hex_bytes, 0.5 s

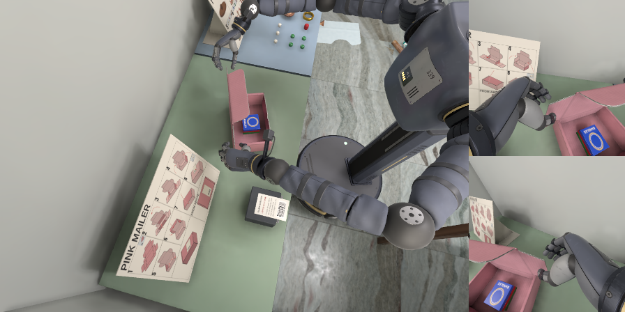R -25 783 715, 7 71 -70, -100 1 -10, 31, tips 15 24 124, 21 70 125, 4 70 125, -12 70 122, -28 72 109. L 7 782 365, -6 71 71, 100 0 9, 31, tips 15 -24 124, 22 -70 125, 4 -70 125, -13 -70 122, -28 -73 109. Base. Camera 973, 1 92 39, 100 -1 0

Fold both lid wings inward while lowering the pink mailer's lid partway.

8EB7F28E2800800800AC38008008008008008008008008008008008008008008008E78038F1800800800AC8800800800800800800800800800800800800800800800800800800
